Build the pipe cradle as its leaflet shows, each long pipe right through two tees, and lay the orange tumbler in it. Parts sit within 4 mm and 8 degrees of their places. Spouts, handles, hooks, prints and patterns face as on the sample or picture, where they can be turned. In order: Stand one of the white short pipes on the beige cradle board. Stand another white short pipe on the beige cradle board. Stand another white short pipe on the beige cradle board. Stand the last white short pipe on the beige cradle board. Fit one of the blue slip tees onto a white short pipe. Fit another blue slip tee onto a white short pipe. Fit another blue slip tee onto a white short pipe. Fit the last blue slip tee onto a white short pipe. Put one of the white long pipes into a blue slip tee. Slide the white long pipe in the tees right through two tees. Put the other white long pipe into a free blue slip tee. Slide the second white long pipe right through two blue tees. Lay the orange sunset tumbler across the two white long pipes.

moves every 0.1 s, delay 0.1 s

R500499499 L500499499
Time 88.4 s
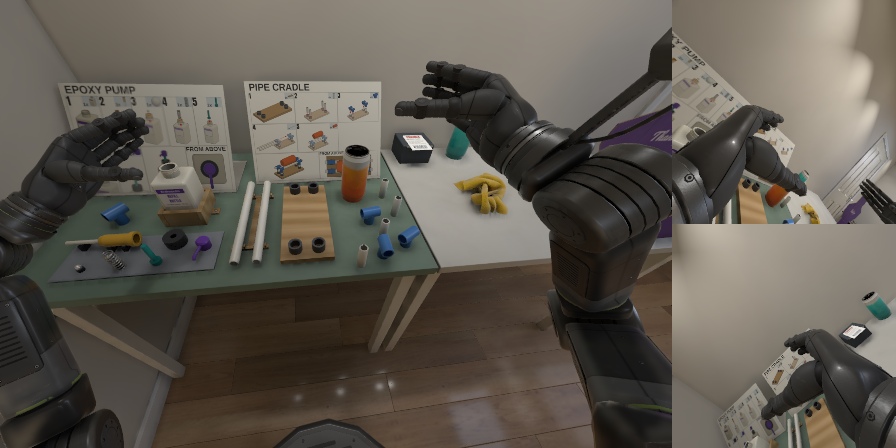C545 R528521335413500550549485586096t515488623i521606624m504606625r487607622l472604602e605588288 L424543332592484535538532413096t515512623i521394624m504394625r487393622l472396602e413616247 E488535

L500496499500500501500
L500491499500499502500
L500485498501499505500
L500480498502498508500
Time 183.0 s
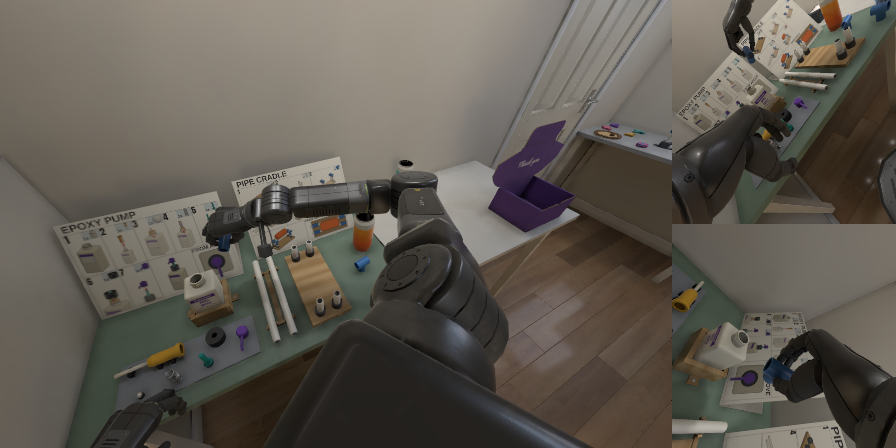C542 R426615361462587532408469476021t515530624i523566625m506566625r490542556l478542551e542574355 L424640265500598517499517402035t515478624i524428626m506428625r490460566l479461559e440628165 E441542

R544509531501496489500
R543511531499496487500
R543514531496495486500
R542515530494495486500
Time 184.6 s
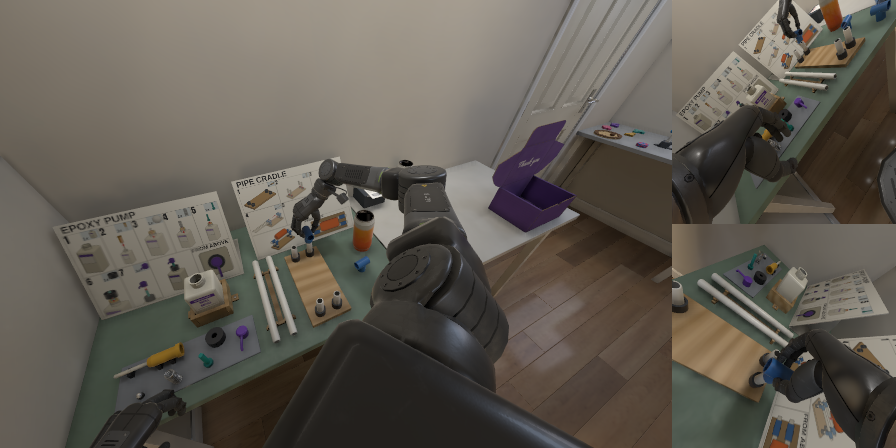C542 R475640395499600500410499456021t515530624i523566625m506566625r490542556l478542551e545571355 L424640265500598517499517402035t515478624i524428626m506428625r490460566l479461559e440628165 E441542

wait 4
R499499499
R498499499
hold
hold
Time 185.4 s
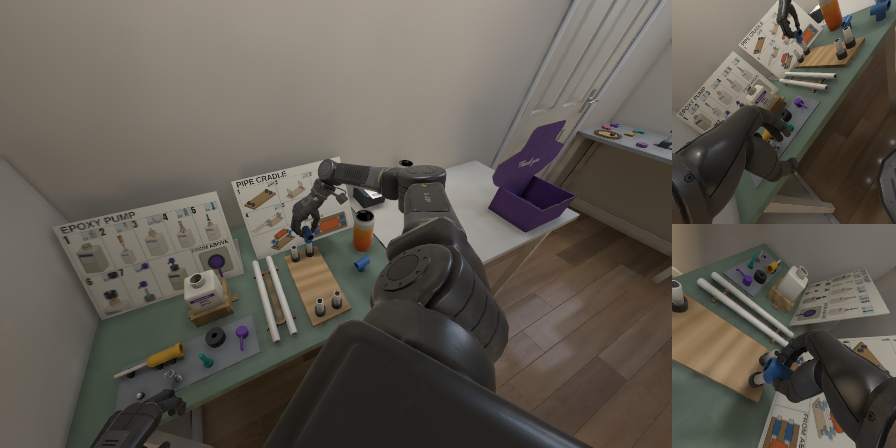C542 R475640395500600500410500456021t515530624i523566625m506566625r490542556l478542551e545571355 L424640265500598517499517402035t515478624i524428626m506428625r490460566l479461559e440628165 E441542

R500498499
hold
R500499499
R500501499
R501502499499501501500
R501503499
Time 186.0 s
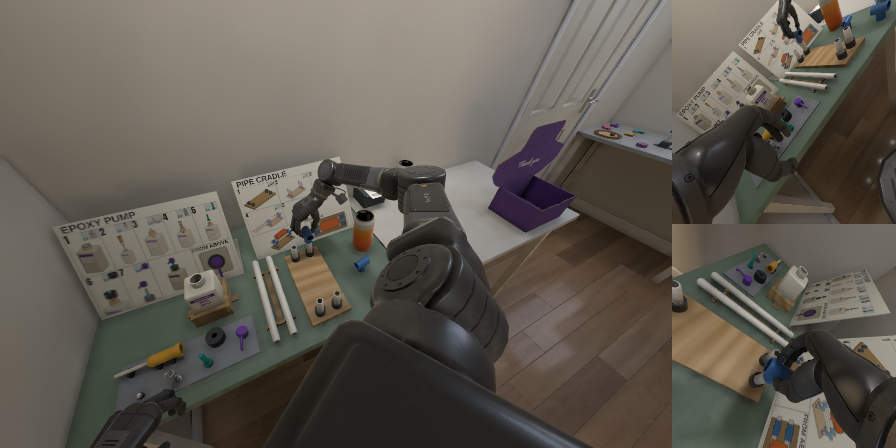C542 R475641395499600500410499456021t515530624i523566625m506566625r490542556l478542551e545571355 L424640265500598517499517402035t515478624i524428626m506428625r490460566l479461559e440628165 E441542

R501503499
R500504499
R500505499
R499505499
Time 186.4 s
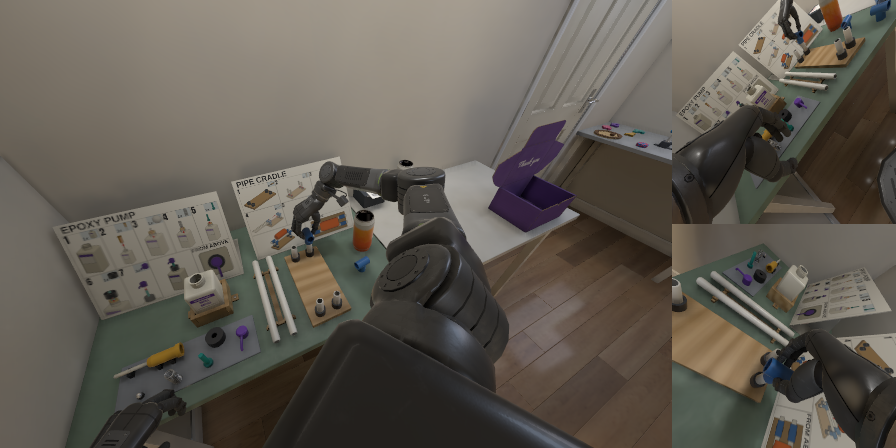C542 R475643395499600499410499456021t515530624i523566625m506566625r490542556l478542551e545572355 L424640265500598517499517402035t515478624i524428626m506428625r490460566l479461559e440628165 E441542

R499505499e497499501
R499507499
R500509499
R499510498
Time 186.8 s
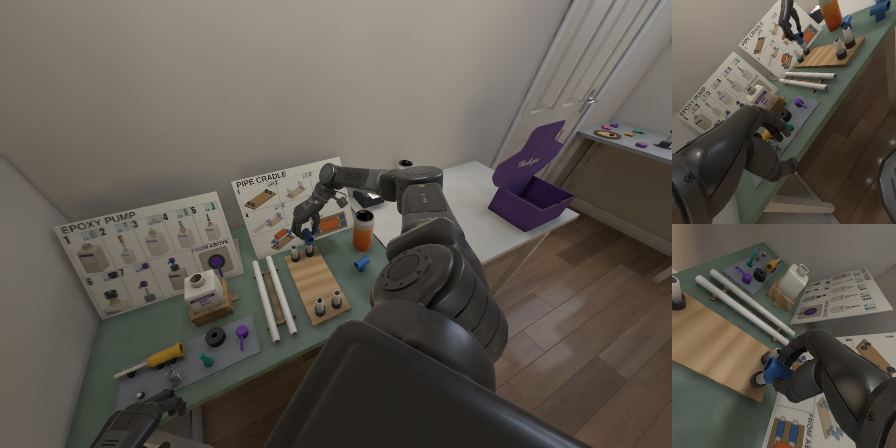C542 R475644395499600499410498457022t514530624i523566625m506566625r490542556l478542551e544571356 L424640265500598517499517402035t515478624i524428626m506428625r490460566l479461559e440628166 E441542

R499511498
R499512498
R500514498t505537483i498481494
R500516498
